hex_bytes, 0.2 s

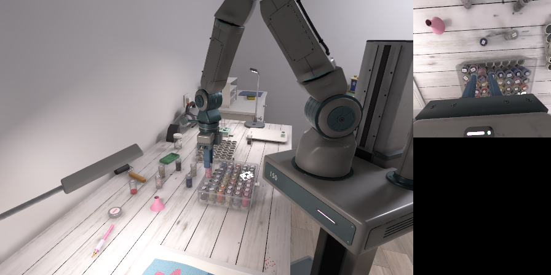R 7 402 768, 0 100 0, 28 0 96, 26. Base. Camera 1276, 0 37 93, 100 0 0

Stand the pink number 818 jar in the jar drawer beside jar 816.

8108088A17F2804800CC3800800800
